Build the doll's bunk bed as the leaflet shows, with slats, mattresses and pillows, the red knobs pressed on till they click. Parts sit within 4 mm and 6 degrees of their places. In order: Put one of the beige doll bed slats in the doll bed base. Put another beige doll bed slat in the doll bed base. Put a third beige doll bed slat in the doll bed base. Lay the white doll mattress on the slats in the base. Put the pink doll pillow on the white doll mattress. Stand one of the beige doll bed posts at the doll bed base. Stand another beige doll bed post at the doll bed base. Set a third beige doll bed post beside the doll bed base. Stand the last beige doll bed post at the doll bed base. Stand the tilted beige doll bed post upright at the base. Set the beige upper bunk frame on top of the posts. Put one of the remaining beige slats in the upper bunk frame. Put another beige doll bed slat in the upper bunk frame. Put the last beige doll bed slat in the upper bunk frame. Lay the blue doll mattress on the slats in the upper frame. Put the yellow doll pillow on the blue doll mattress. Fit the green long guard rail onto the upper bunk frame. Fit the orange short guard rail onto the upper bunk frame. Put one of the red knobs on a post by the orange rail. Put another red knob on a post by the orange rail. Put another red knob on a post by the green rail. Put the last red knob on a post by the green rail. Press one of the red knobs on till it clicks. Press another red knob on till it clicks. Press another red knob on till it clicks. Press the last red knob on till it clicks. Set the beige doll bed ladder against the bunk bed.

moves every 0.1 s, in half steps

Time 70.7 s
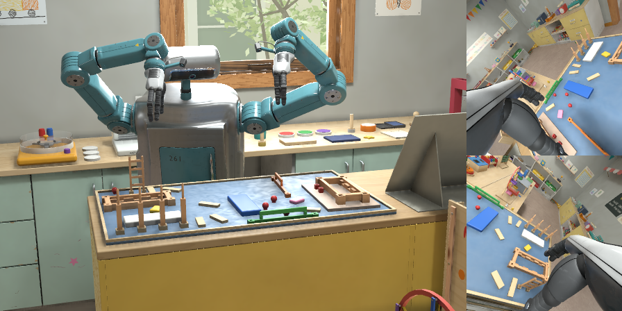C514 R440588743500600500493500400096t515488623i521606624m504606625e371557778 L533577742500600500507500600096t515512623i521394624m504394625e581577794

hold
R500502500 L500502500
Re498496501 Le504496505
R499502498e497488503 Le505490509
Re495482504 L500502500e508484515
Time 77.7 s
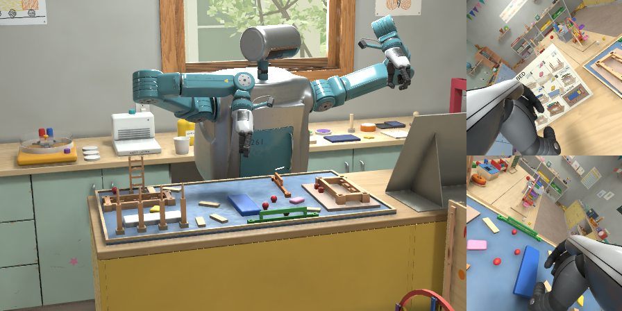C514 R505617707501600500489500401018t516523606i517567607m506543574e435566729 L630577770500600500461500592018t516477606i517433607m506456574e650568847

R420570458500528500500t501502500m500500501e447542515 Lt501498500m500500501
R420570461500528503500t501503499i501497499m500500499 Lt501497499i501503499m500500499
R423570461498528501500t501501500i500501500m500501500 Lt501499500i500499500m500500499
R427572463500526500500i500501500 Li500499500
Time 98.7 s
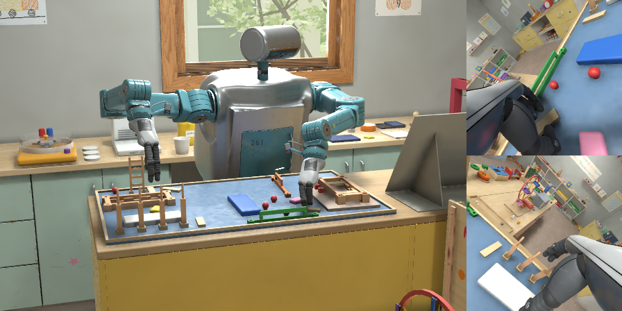C514 R443613662500600501526501403091t516494624i524600626m507599625e406581748 L547645680501600500523500597017t517476606i517431607m506456575e592593765

R500570500t500502500i500499500m500501500 L498516501
R500588500t500507501i500498500m500498500 L498512501t500495500i500505500
R500594500499500498500t500504500i500496500m500496500 L500508500
R498580501i500496500m500496500
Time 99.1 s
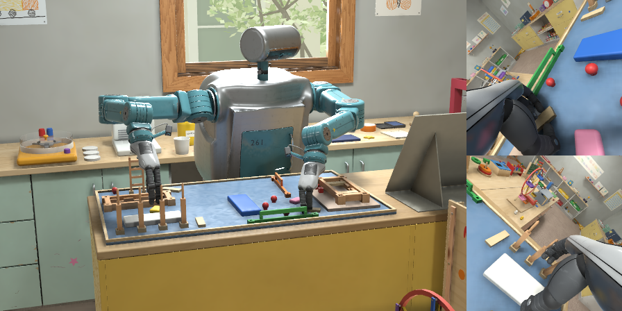C514 R443630662500600501526501403077t516502625i524594626m507594625e405586750 L547648680500600500523500597013t517473606i517434607m506456575e591595765

R498556501i500497500m500496500 Li500505500
R500530500t500503500 Lt500499500
R500512500t499500500 Lt500498500i500505500
R500502500t500503500m500499500 Li500500501
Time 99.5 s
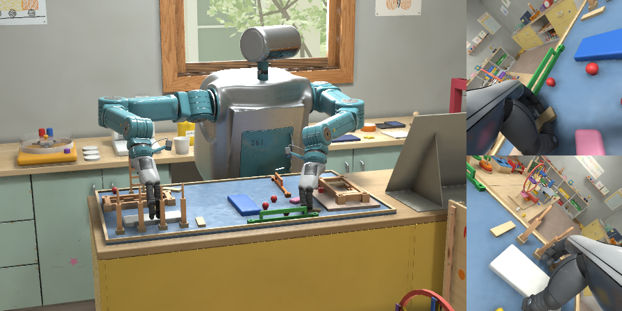C514 R443638662500600500526500403072t515504625i524591626m507591625e404588750 L547648680500600500523500597009t517471606i518437608m506456575e591595765

Rt500499500i500499500 Lt500499499i500502499m500500499
Lt501497498i501504498m500500497
L500500500t500495497i501507496
L500488500i501506497m500500497
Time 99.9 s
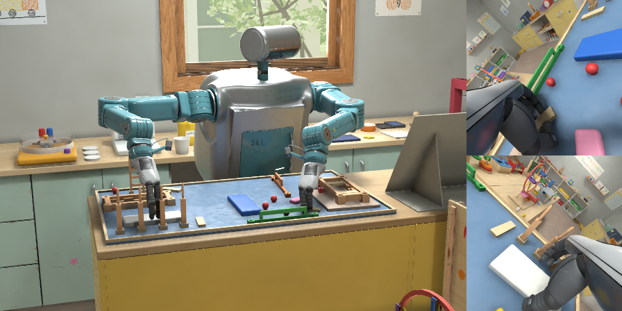C514 R443638662500600500526500403072t515504625i524590626m507590625e404588750 L547648680500600500523500597007t518469606i518438607m506456572e591595765

L503470503500498500500t500494498i501508497m500500497
L515450517500492503500m500500497
L529440533501486504500m500500497
L550444554504478507500m500500497
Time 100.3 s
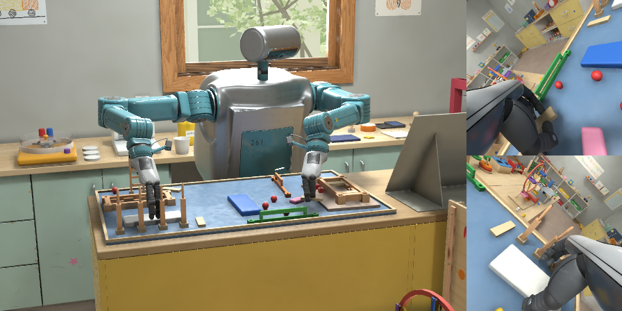C514 R443638662500600500526500403072t515504625i524590626m507590625e404588750 L550639683498600500518500598007t518469606i518438608m506456569e598590766

L565458571505472512500e599464540
L573472580503468513500m500500497
L573484583503468513500
L570498580505470512500m500500497
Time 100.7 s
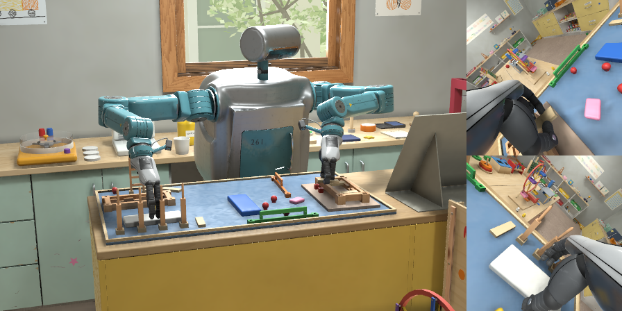C514 R443637662500600500526500403072t515504625i524590626m507590625e404587750 L564632699490599500496499600007t518469606i518438608m506456566e619585777

L562506571505472512500
L544516550502480509500
L524520527501490504500m500499499
L508516512e509500508
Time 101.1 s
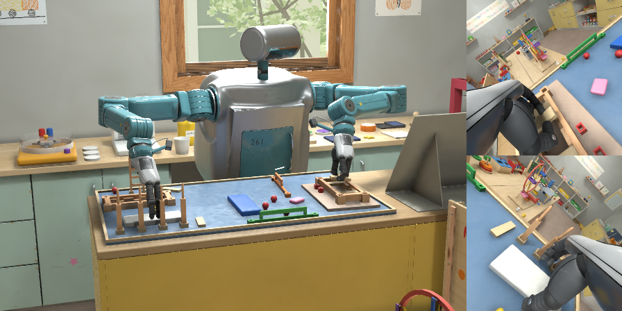C514 R443637662500600500526500403072t515504625i524590626m507590625e404587750 L573634710483599499482497598007t518469606i518438608m506456564e630587785

hold
hold
hold
hold
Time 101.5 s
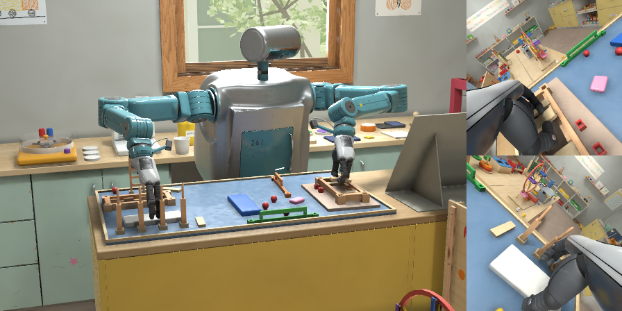C514 R443637662500600500526500403072t515504625i524590626m507590625e404588750 L574635710483599500482497598007t518469606i518438608m506455563e631586786

R501512502 L502504499495500497500
R501520502 L501508502489500496500
R501520502e499498498 L501512502490500498500
R500516500t500502500i500499500m500497500e499494498 L501514502
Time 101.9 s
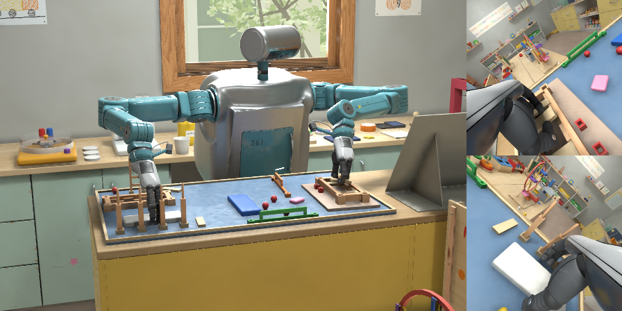C514 R443641662500600501526500403072t515504625i524590626m507590625e404588750 L574637710485599495482503598007t518469606i518438608m506455563e632587786

R500510500t500504500i500496500m500495500 L503514500
R500506500m500495500 L504512502502500499500
Rt500504500i500496500m500495500 L503512500502500490500
Rt500504500i500496500m500495500 L500516500504500480500
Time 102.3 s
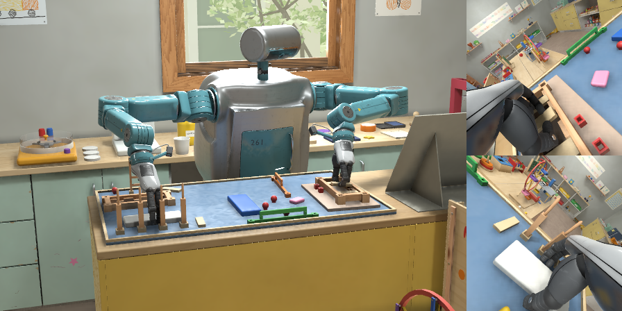C514 R443642662500600500526500403064t515507625i524586626m507585626e404587750 L574639711488599495482503598007t518469606i518438608m506455563e631588786

Ri500496500m500495500 L499514498504500480500
Rt500504500i500496500m500495500 L499508498502500487500
Rt500504500i500496500m500495500 L498502501502500493500
Rt500499500i500495500m500500499 L498500501
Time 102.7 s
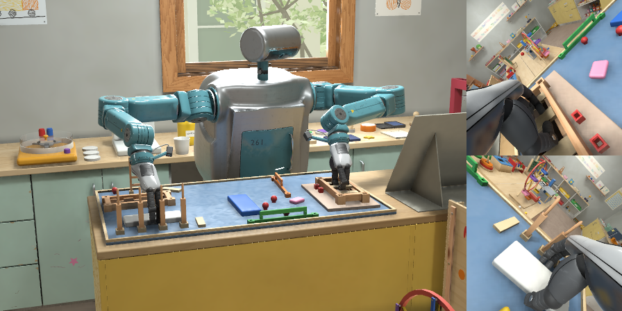C514 R443642662500600500526500403056t515510625i524582626m506581626e404587750 L575641711498600497482502598007t518469606i518438608m506455563e628587783

Ri500495500
Rt500501500i500500499m500499500
Rt500508500i500499500m500496500
Rt500513499i500497499m500493499
Rt501515499i499494500m500493499
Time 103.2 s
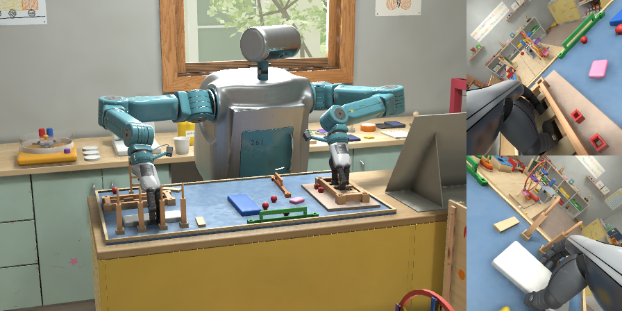C514 R443642662500600500526500403054t515511625i524580625m507580625e404587750 L575641711499600498482502598007t518469606i518438608m506455563e628587783

Rt501513499 L499502498
Rt501514498i499493499m500491498
hold
Ri500493499 L498500501
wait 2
R500484500t501517498 Lt500497499i501504498
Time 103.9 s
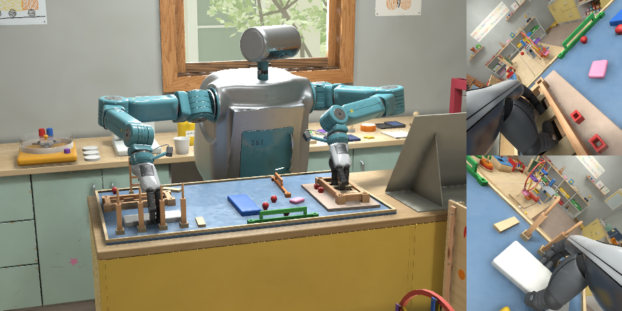C514 R443642662500600500526500403053t516511624i524579625m507579625e404587750 L574641710499600498482502598007t518469606i518438608m506455563e628587783

R500466500i499493499m499491498 L500498500t500501500i500501500
R500438500 Li500499500
R501412502 L500494500t500502500i500498500
R508398503498498501500 L500488500t500502500i500497500
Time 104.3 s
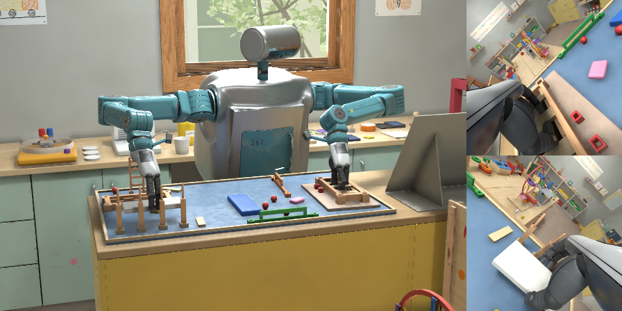C514 R443630662501600500526500403053t516511624i524579625m506579625e404586750 L574641710498600498482502598009t518470607i518437608m506455563e628587783

R522400507498494501500 L498478501t500500499i500500499
R549416516500484500500 L500454506t499505500i499495500m500500501
R573434526502476499500 L499428511t499509500i499490499m500501505e502456509
R591454534501470502500 L499412523t499508501m500502507e505446514
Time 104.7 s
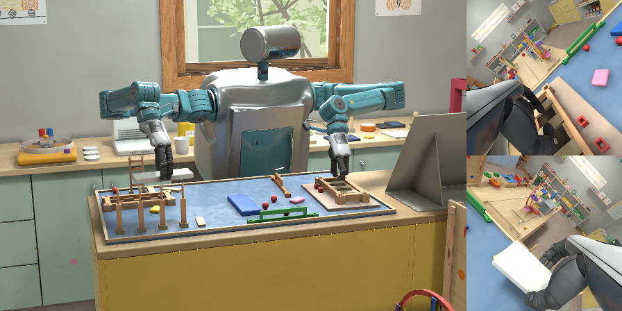C514 R453612666501600500536499407053t516511624i524579625m506579625e407581748 L574632712498600497482502598016t517475606i517432608m506456564e628582784

R601472539501468502500e520474483 L498408537t499505500m500501508
R604486539500466500500e521474482 L497414554m500500506
R607496539500466500500e523478480 L494424566502500499500m500499504
R607502539502466499500e527480476 L492436579
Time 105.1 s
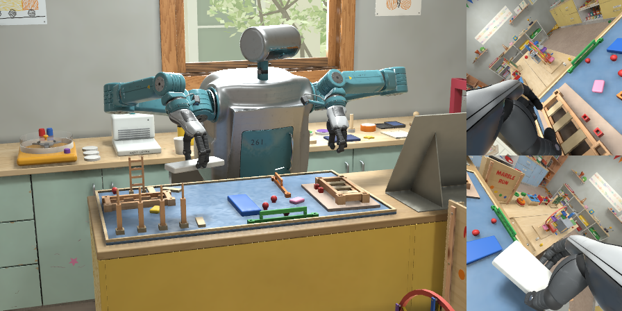C514 R471608673499600500555500416053t516511624i524579625m506579625e411576744 L574615720499600497482503598024t516480606i517426607m506457572e631571789

R605508538502466499500e531478475 L493448589504500499500
R605510538500466497500 L494456593m500500501
R605512541499466498500 L493464594
R604514539500466500500 L493476589
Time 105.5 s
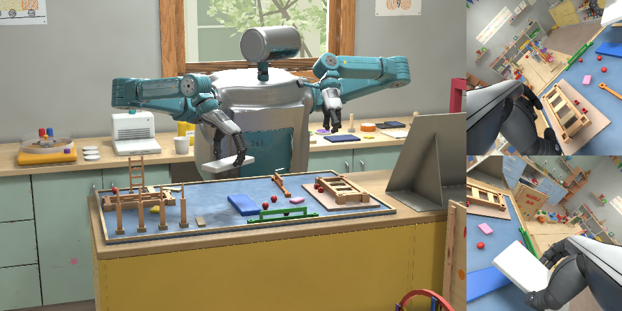C514 R497610682500600500576500435053t516511624i524579625m506579625e419571738 L572604741499600498482502598024t516480606i517426607m506456574e635565797

R604518539502466499500 L494490578504498499500
R605520538502466499500e559484464 L497504551e500484516
R604520536499466498500e563486466 L497512527
R602520538499466498500e569490466
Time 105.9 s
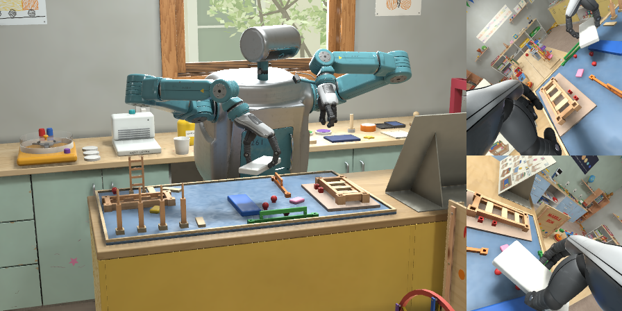C514 R516613689500600500588500453053t516511624i524579625m506579625e432568730 L571603753500600499481501598024t516480606i517426607m506456574e636562801

R602522538502466499500e574496466
R605520538502466499500
R604522539500466500500
R604524539499466498500 L500502500
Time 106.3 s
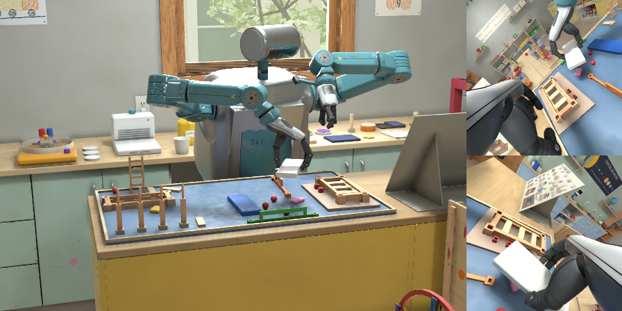C514 R541618698499600500598501480053t516511624i524579625m506579625e449569723 L571604754500600500481500598024t516480606i517426607m506456574e636562801

R602524538500466497500t500517498e592514480
R602524538500468497500
R601526536500468500500
R595530536500470500500
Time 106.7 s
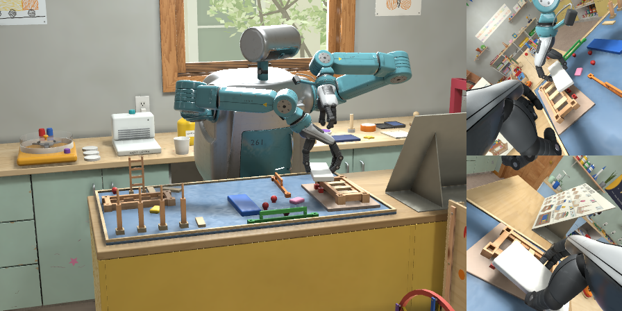C514 R563624706500600500600500504053t515511624i524579625m506579625e470573719 L571604754500600500481500598024t516480606i517426607m506456574e636562801

R586532534499472498500
R561528524499480498500e563524505
R535522512499488498500e537514505
R514512504
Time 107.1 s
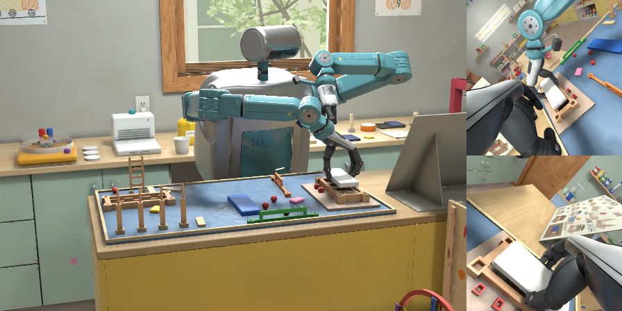C514 R576629711500600500598500519053t515511624i524579625m506579625e484579720 L571604754500600500481500598024t516480606i517426607m506456574e636562801

hold
hold
R500506500
R500512500
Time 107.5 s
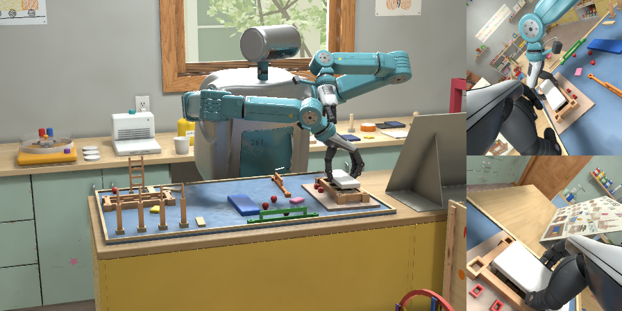C514 R577630711500600500598500520053t515511624i524579625m506579625e484579720 L571604754500600500481500598024t516480606i517426607m506456574e636562801

R500518500
R499518498
R500514500
hold
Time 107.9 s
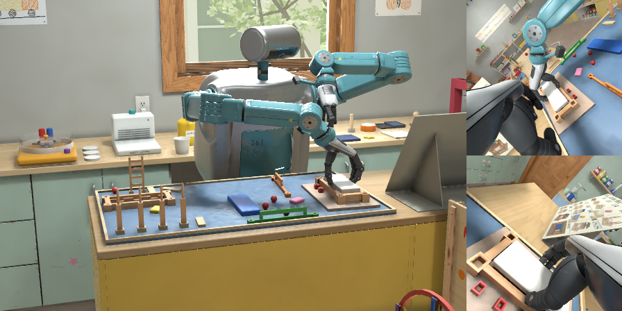C514 R577634711500600500598500520053t515511624i524579625m506579625e484581720 L571604754500600500481500598024t516480606i517426607m506456574e636562801

R500500500
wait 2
R500498500t500509500i500496500m500495499
Rt501500500i500499500m500499500
R500496500t500499500i500501500m500501500
R500494500t500499500i500502500m500502500
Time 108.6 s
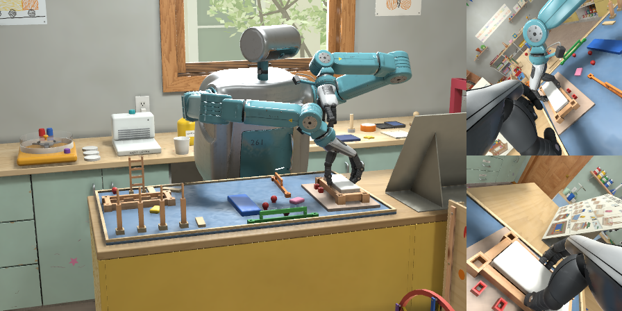C514 R577634711500600500598500520056t516509624i524580625m506579625e484581720 L571604754500600500481500598024t516480606i517426607m506456574e636562801

R496488498500504500500t500499500i500503500m500503500
R486480493500508500500t500498500i500503500m500503500
R463470482503520500500t500496500i500506500m500507500
R440464471504534502500t500497500e432456498
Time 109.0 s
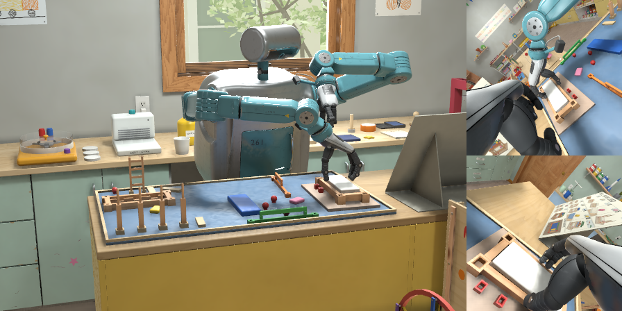C514 R574630710500600500599500513061t515507624i524584625m506584625e480578719 L571604754500600500481500598024t516480606i517426607m506456574e636562801

R422464462506544500500i500504500e416450502
R415468461504550499500 L500498500
R411474459504552499500 L497492497
R411476459506552500500 L494490490500498500500
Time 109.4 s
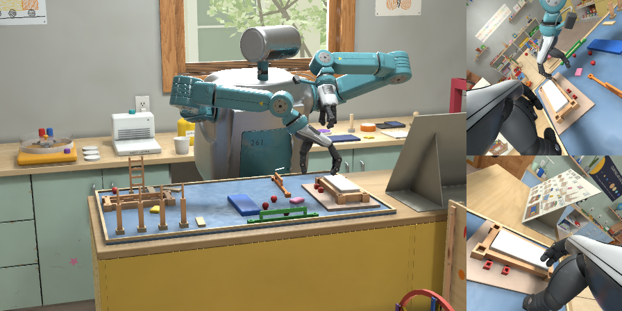C514 R556623702502600503598499478067t515505624i524587625m506588625e462568721 L571603753500600500481500598024t516480606i517426607m506456574e636562801

R411478459506552500500e425470521 L486500472500492500500
R409480457504552499500e425470526 L476514452499486498500
R409480457504552499500e429476528 L466530434500480500500
R409482457504552499500e436484527 L461542425500478500500
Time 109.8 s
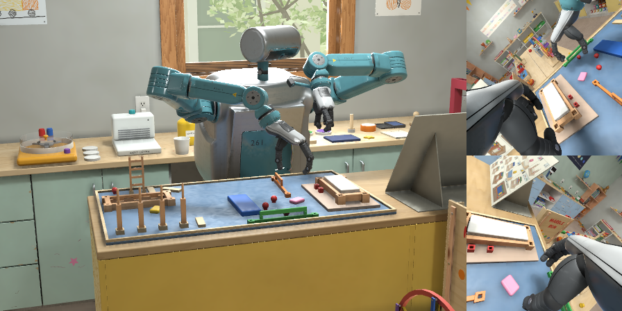C514 R537618693505600505582499443067t515505624i524587625m506588625e446563726 L566606744500600500472500596024t516480606i517426607m506456574e629561792

R411484459503552497500e439490527 L460552421500476500500
R409484457503552497500e440494529 L460554421499476498500
R408484459503552497500 L458556422499476498500
R411486459503552497500e449516521 L461558422497476500500
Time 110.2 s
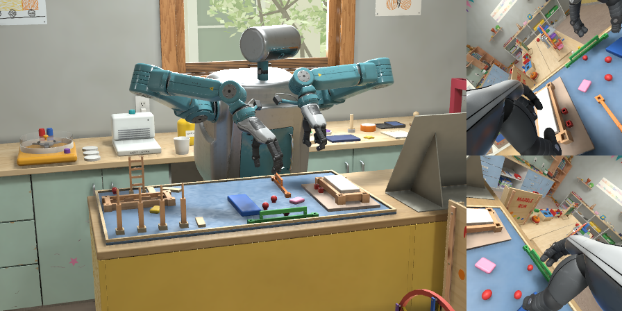C514 R518615684509599505555499416067t515505624i524587625m506588625e433562732 L557617728501600501456499590024t516480606i517426607m506456574e614565778

R411486459503552497500 L461558422498478501500
R409486460503552497500 L461558422498478501500
R411486459500552497500 L461560425497478500500e420554458
R409488457500552497500e468522515 L462562427497478500500e422574462
